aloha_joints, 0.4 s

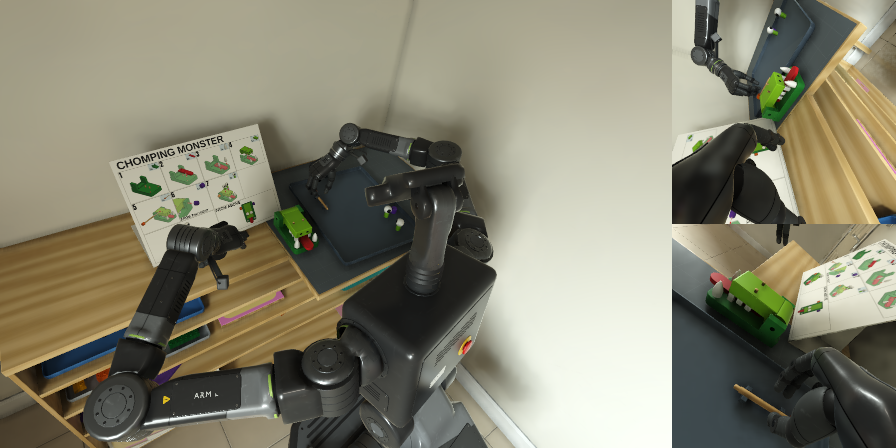R joints 111 48 -108 69 134 -65 -66, 597 -269 849, 0 0 -100, 25 97 0, 23, tips 15 28 124, 23 66 125, 7 66 126, -10 40 66, -21 39 60. L joints 86 57 -64 113 91 -61 -45, 517 159 903, 47 0 -88, 0 100 0, 96, tips 15 12 123, 24 -106 124, 6 -106 125, -10 -40 66, -21 -39 60. Torso joints 171. Base. Camera -86 457 1663, 46 -56 -69, -69 -71 12
[1.501, 0.998, -1.115, 1.980, 1.594, -1.060, -0.793, 1.00, 0.015, 0.012, 0.123, 0.024, -0.106, 0.124, 0.006, -0.106, 0.125, -0.010, -0.040, 0.066, -0.021, -0.039, 0.060, 1.940, 0.833, -1.890, 1.197, 2.339, -1.131, -1.153, 0.24, 0.015, 0.028, 0.124, 0.023, 0.066, 0.125, 0.007, 0.066, 0.126, -0.010, 0.040, 0.066, -0.021, 0.039, 0.060, 0.171, 0.000, 0.000, 0.000]

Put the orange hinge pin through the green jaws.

[1.501, 0.998, -1.114, 1.981, 1.594, -1.060, -0.793, 1.00, 0.015, 0.012, 0.123, 0.024, -0.105, 0.125, 0.006, -0.106, 0.125, -0.010, -0.040, 0.066, -0.021, -0.039, 0.060, 1.879, 0.836, -1.877, 1.198, 2.325, -1.089, -1.179, 0.24, 0.015, 0.027, 0.124, 0.023, 0.066, 0.125, 0.007, 0.067, 0.126, -0.010, 0.040, 0.066, -0.021, 0.039, 0.059, 0.171, 0.000, 0.000, 0.000]
